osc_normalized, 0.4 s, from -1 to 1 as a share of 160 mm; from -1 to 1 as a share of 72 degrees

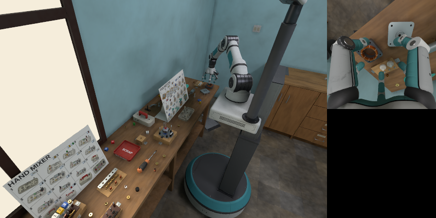R 406 -563 108, 0 0 -100, 100 8 0, 98, tips 0 -57 147, 54 -17 147, 33 46 147, -34 46 147, -54 -17 147. Base. Camera -23 1086 958, 41 -69 -60, -86 -52 2

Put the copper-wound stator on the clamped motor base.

[0.000, -0.001, -0.001, 0.000, 0.000, 0.000, -0.24, 0.000, 0.000, 0.000, 0.000, 0.000, 0.000, 0.000, 0.000, 0.000, 0.000, 0.000, 0.000, 0.000, 0.000, 0.000, -0.001, -0.299, -0.001]
